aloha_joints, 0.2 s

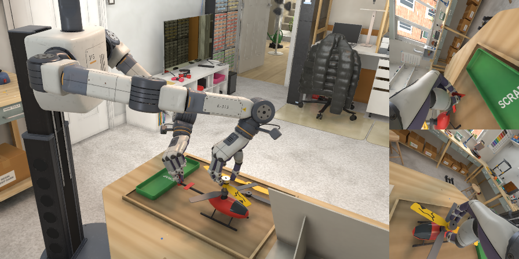R joints 88 14 -104 31 89 -116 158, 636 -293 963, 0 0 -100, -81 -58 0, 29, tips 15 25 125, 24 69 125, 6 69 125, -10 40 66, -21 39 60. L joints 48 1 -64 83 64 -55 -64, 482 -217 893, 39 -32 -86, 47 88 -11, 0, tips 16 -41 124, 16 -53 125, 6 -45 63, -10 -43 56, -22 -42 51. Torso joints 721. Base. Camera 669 -1157 1521, -14 90 -42, 99 16 3
[0.834, 0.019, -1.121, 1.451, 1.117, -0.968, -1.125, 0.00, 0.016, -0.041, 0.124, 0.016, -0.053, 0.125, 0.006, -0.045, 0.063, -0.010, -0.043, 0.056, -0.022, -0.042, 0.051, 1.536, 0.247, -1.817, 0.539, 1.551, -2.024, 2.766, 0.30, 0.015, 0.025, 0.125, 0.024, 0.069, 0.125, 0.006, 0.069, 0.125, -0.010, 0.040, 0.066, -0.021, 0.039, 0.060, 0.721, 0.000, 0.000, 0.000]

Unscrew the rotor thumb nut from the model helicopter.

[0.834, 0.020, -1.121, 1.451, 1.117, -0.968, -1.125, 0.00, 0.018, -0.052, 0.120, 0.019, -0.040, 0.121, 0.006, -0.045, 0.063, -0.010, -0.043, 0.056, -0.021, -0.042, 0.051, 1.537, 0.249, -1.817, 0.543, 1.549, -2.022, 2.764, 0.28, 0.015, 0.028, 0.125, 0.024, 0.067, 0.125, 0.006, 0.066, 0.125, -0.010, 0.040, 0.066, -0.021, 0.039, 0.059, 0.721, 0.000, 0.000, 0.000]
